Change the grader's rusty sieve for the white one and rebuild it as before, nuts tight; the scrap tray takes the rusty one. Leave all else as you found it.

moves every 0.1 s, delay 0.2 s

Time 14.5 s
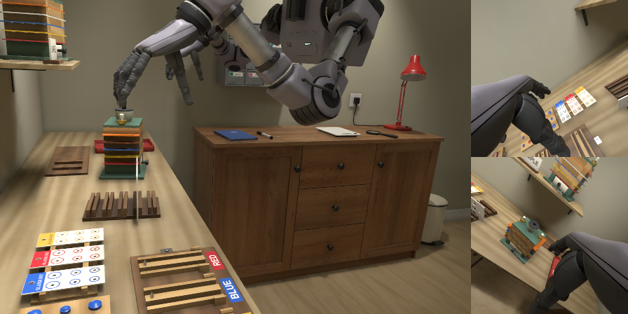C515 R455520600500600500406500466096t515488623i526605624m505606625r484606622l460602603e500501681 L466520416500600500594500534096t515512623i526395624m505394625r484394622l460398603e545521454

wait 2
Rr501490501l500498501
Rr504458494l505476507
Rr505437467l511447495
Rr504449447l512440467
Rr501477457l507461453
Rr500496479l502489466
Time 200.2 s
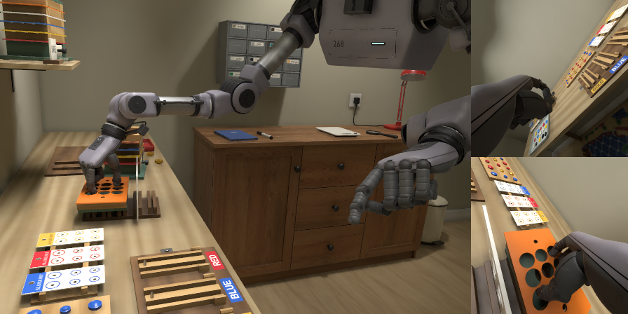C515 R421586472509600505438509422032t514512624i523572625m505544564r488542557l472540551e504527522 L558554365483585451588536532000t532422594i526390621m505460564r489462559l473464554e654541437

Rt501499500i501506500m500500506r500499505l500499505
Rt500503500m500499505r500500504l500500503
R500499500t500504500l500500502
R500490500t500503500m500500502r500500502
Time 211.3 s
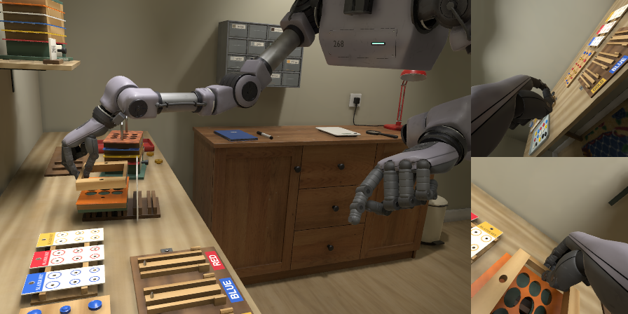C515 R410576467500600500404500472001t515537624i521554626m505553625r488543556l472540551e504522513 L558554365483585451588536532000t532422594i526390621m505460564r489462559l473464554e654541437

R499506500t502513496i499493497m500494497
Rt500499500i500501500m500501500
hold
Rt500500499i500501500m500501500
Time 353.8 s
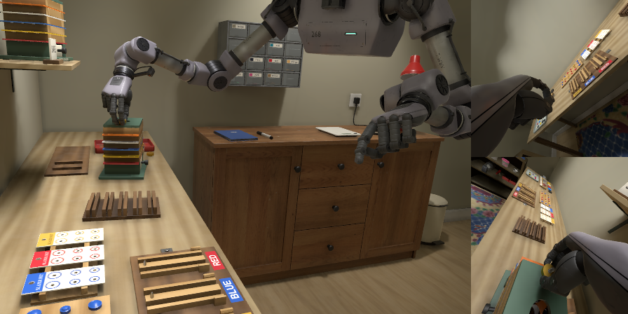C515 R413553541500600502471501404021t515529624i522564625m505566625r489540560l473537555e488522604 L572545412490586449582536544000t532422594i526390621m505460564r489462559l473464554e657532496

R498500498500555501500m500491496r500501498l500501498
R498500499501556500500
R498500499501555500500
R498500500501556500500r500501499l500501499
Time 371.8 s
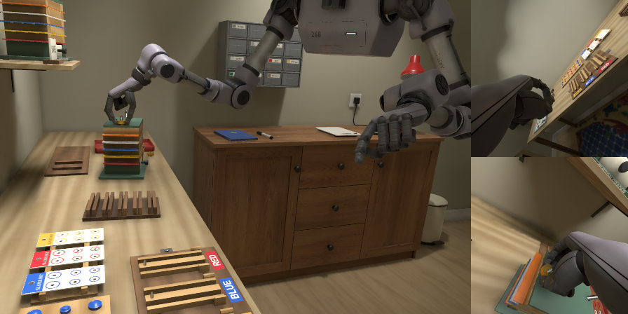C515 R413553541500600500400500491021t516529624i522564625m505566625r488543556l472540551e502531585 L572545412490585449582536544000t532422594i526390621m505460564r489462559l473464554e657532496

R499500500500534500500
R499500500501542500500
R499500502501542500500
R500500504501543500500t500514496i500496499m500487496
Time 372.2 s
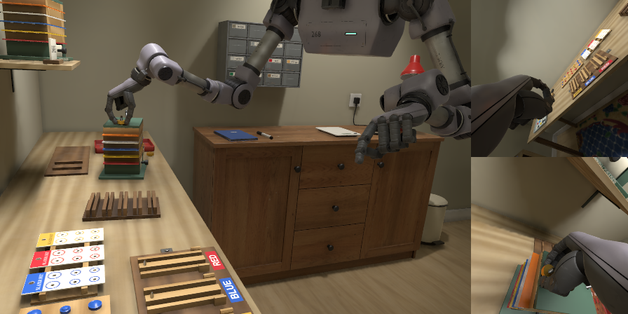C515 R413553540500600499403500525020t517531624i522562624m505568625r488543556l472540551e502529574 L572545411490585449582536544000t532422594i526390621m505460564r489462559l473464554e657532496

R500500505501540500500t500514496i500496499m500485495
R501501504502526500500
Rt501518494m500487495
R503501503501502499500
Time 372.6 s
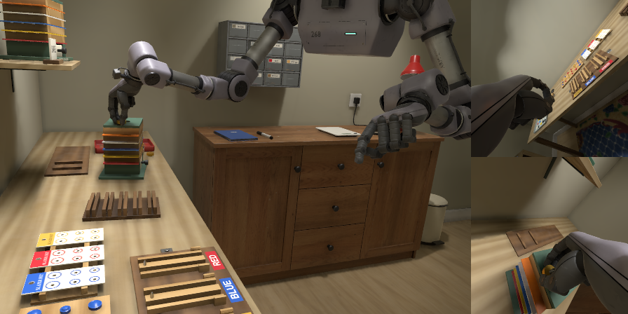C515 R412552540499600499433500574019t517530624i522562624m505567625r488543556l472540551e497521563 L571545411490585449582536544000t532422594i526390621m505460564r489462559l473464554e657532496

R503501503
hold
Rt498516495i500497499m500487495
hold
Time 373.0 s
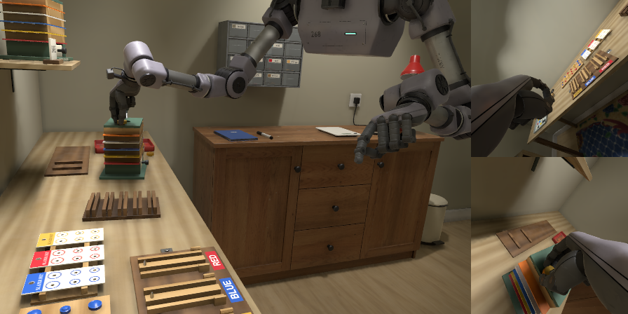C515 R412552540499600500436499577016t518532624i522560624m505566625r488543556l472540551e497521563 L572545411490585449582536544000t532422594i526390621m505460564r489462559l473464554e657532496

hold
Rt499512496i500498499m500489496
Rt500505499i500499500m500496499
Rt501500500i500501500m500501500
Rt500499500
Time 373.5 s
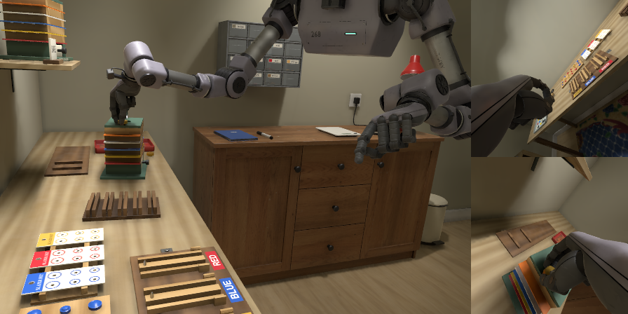C515 R412552541499600501436499577018t518531624i522560624m505567626r488543556l472540551e497521563 L572545412490585449582536544000t532422594i526390621m505460564r489462559l473464554e657532496

Ri500501500m500501500
Rt500500499i500502500m500501500
Rt500498500i500503501m500503500
Rt499493500i501508501m500506500r500499502l500499502
Rt497489501i501509501r500498506l501498505
Ri501508500m500502499r500497507l501498506
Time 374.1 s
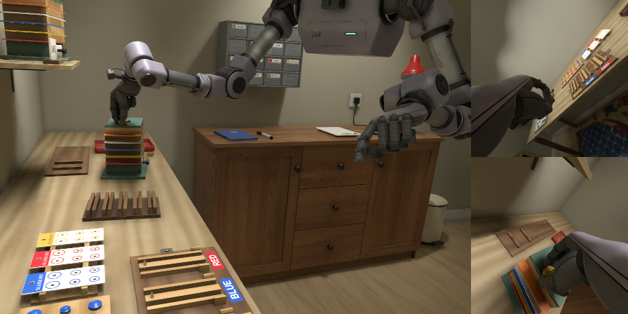C515 R412553541500600501436499577029t518526624i522567625m505572626r488542557l472540552e497521563 L572545412490585449582536544000t532422594i526390621m505460564r489462559l473464554e657532496

Rt498496500r500498506l500499505
Rt499500500i500502500r500500505l500499503
R500498501i500502500m500501500l500500502
R500485503500501502500t500499500
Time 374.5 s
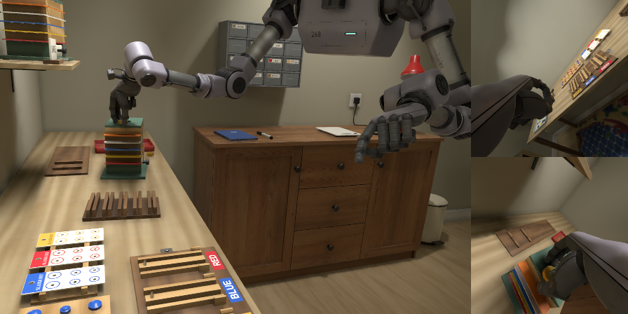C515 R412553541500600501436499577038t515520624i523573625m505573625r489540565l473538558e497521563 L572545412490585449582536544000t532422594i526390621m505460564r489462559l473464554e657532496

R501469507500501504500t500499500r500500501l500500501
R503465519500501509500
R505472533501501513500
R505485545501499514500
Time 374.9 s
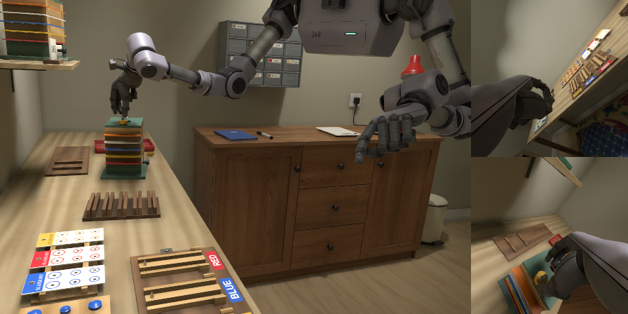C515 R412542545493600501437495577040t515519624i523574625m505574625r489540566l473538559e498523566 L571545411490585449582536544000t532422594i526390621m505460564r489462559l473464554e657532496

R503495550500496511500
R500505551501493507500
R496513549503492504500
R494519547506492502500
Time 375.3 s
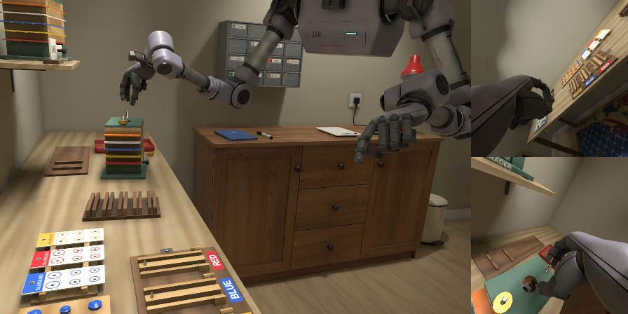C515 R414539565476597501435483574040t515519624i523574625m505574625r489540566l473538559e503532588 L572545412490586449582536544000t532422594i526390621m505460564r489462559l473464554e658532496

R494522545507493501500
R494525542507494500500
R495529540507494498500
R498534536506493495500
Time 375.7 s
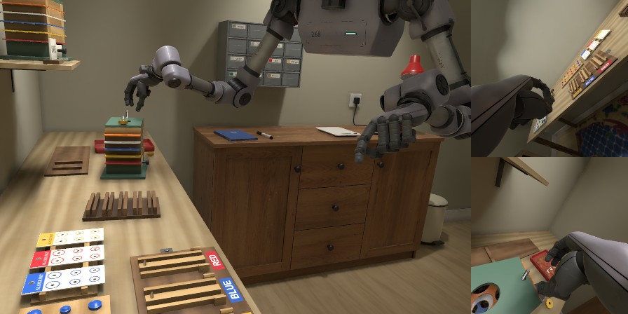C515 R412549585474596508427476564040t515519624i523574625m505574625r489540566l473538559e505532613 L572545412490586449582536544000t532422594i526390621m505460564r489462559l473464554e658532496

R501540532504493493500
R505543527500493492500
R508544524497494490500
R510544523496495489500
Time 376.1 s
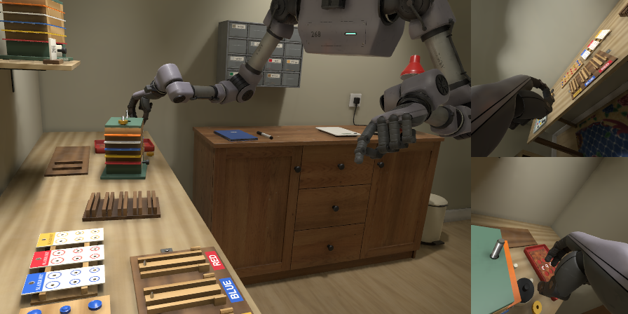C515 R413568601485598509418482554040t515519624i523574625m505574625r489540566l473538559e508528629 L572545412490585449582536544000t532422594i526390621m505460564r489462559l473464554e657532496

R512542521495497490500
R512539517495498491500
R509532511496499494500
R504519505
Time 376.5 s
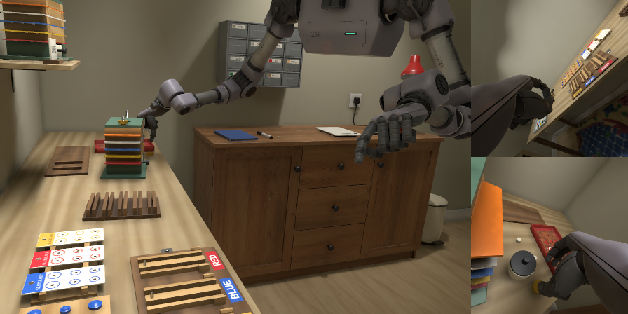C515 R419586609499600502414498551040t515519624i523574625m505574625r489540566l473538559e511525637 L572545412490585449582536544000t532422594i526390621m505460564r489462559l473464554e657532496

R502507502499500499500
hold
hold
hold
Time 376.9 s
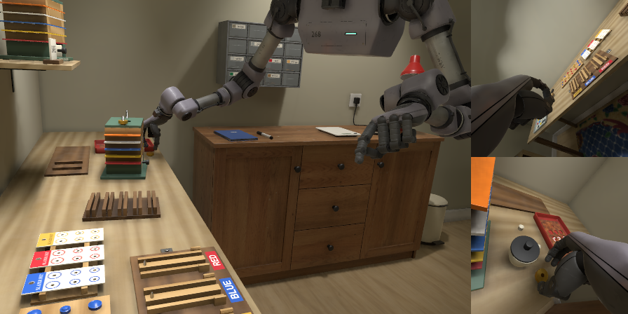C515 R420589610500600500414500551040t515519624i523574625m505574625r489540566l473538559e512526637 L572545412490585449582536544000t532422594i526390621m505460564r489462559l473464554e657532496

hold
R499509500
R498517500500499501500
R500518500
R500514500
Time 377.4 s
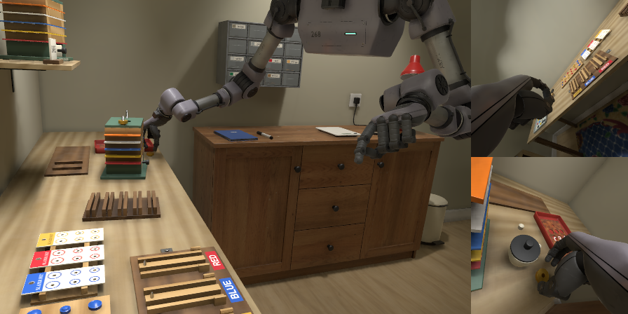C515 R419593610500600500413500550040t515519624i523574625m505574625r489540566l473538559e512527635 L572545412490585449582536544000t532422594i526390621m505460564r489462559l473464554e657532496

R500508500
hold
hold
Rt500504500i500498500m500497500
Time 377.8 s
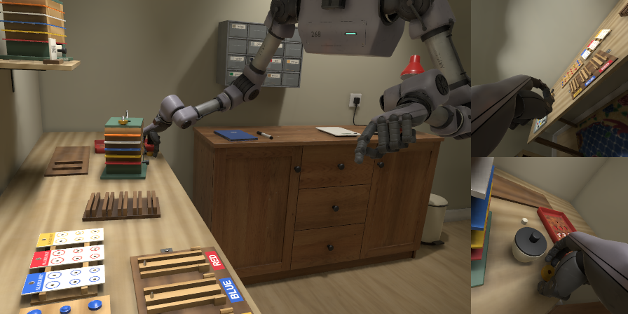C515 R419596610499600500413499550039t515520624i523574625m505573625r489540566l473538559e513529632 L572545412490585449582536544000t532422594i526390621m505460564r489462559l473464554e657532496

Rt500507500i499494500m500494500
Rt500510500i499491500m500491500
Rt500511500i499489500m500489500
Rm500493500
Rt500504499i500501500m500500499r500500499
Rt501512496i500500499m500497497r500500497l500500498
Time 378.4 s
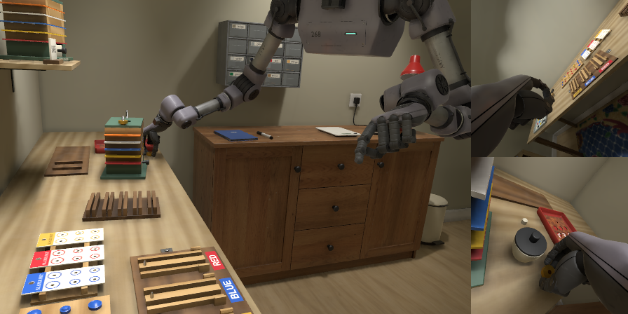C515 R419596610499600500413499550022t515527625i522563625m505565626r489540566l473538559e513529632 L572545412490585449582536544000t532422594i526390621m505460564r489462559l473464554e657532496

Rt502519493i500495498m500493496
Rt501516494i500493497m500491496r500500497l500500497
Rt501514496i499492498m500489497r500500497
Rt500510497i499494498m500490497l500500498
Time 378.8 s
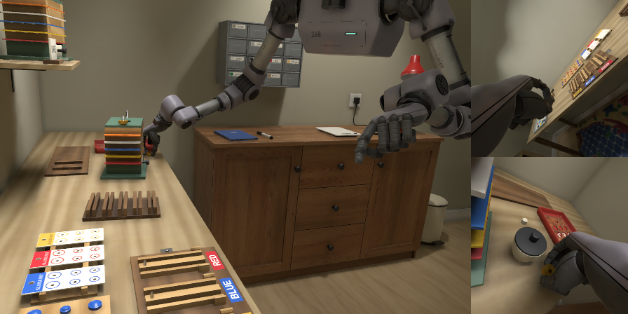C515 R419596610499600500413499550020t516531623i522565625m505567625r489540563l473538557e513529632 L572545412490585449582536544000t532422594i526390621m505460564r489462559l473464554e657532496

Rr500500497l500500498
Rt501512497i500495499m500492497l500500498
R499490500500499499500r500501497l500500498
R497473500501497498500
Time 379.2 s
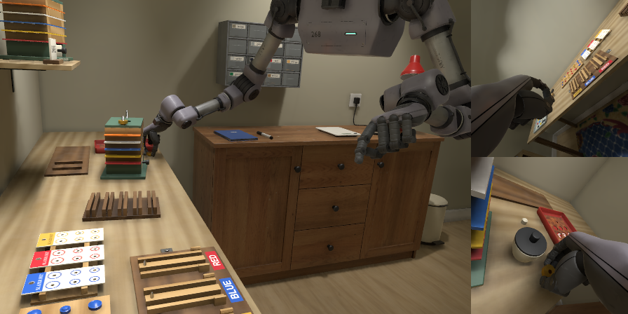C515 R419596610500600500413500550021t515529624i522564625m505566625r489540559l473538554e513529632 L572545412490585449582536544000t532422594i526390621m505460564r489462559l473464554e657532496

R494466499502492496500r500501498l500501498
R492472498504488493500t501514496m500492497r500501498
R491477496505485492500t501516496i500494499m500491497
R491479495504484492500t501518495i499493498m500490496r500501499l500501499
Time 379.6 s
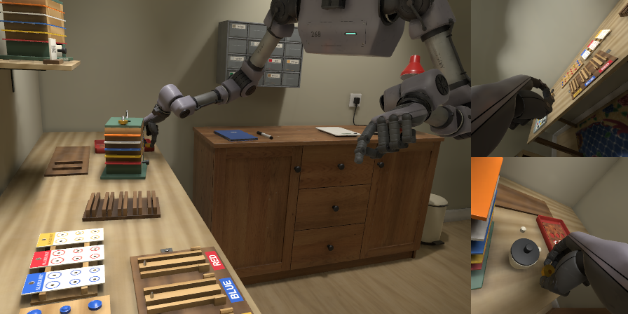C515 R417585610505600504409503540021t515529624i522564625m505566625r488542557l473538552e508523639 L572545412490585449582536544000t532422594i526390621m505460564r489462559l473464554e657532496

R493479496504483492500m500489496
R495480496504483493500t501518494l500501499
R496482495504484493500t501515495i500494498m500490496l500501499
R496483494503484493500t501512497i500496499m500492497
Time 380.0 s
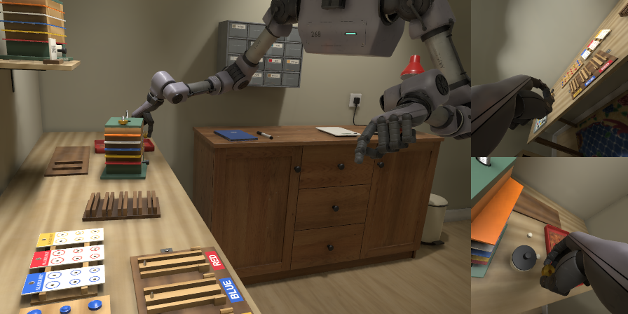C515 R415576608515598513402512517020t515530624i522563625m505566625r488543556l472539551e502517641 L572545412490585449582536544000t532422594i526390621m505460564r489462559l473464554e657532496

R497483494503483494500
R499484495503483494500
R500485494502483494500
R500485493502483494500
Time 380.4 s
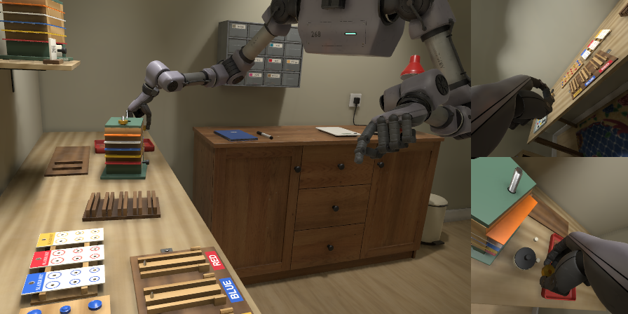C515 R414569606520596522403522493021t515529624i522564625m505566625r488543556l472540551e497512643 L572545412490585449582536544000t532422594i526390621m505460564r489462559l473464554e657532496

R500487493501483495500
R501488493501482495500
R501488493501483495500
R501488492500483495500
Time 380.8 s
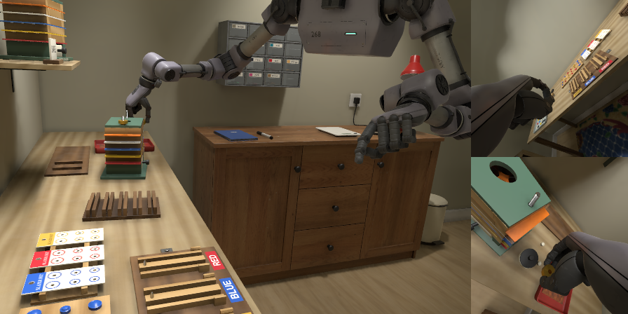C515 R414563603520593530410530468021t515529624i522564625m505566625r488543556l472540551e493507644 L572545412490585449582536544000t532422594i526390621m505460564r489462559l473464554e657532496

R500489491499483495500
R499489492499483495500
R497489491498482495500
R495488492498482495500
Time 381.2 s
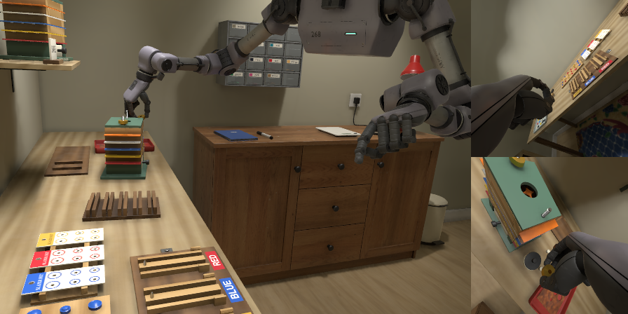C515 R414558600519592534424536446021t515529624i522564625m505566625r488543556l472540551e490504644 L572545412490585449582536544000t532422594i526390621m505460564r489462559l473464554e657532496

R493487492497483495500t501513496m500491497
R491485491496483496500t501515495i500494498m500490496
R491485491496483496500t501517495i500493498m500489496
R492486491496484496500t501518494
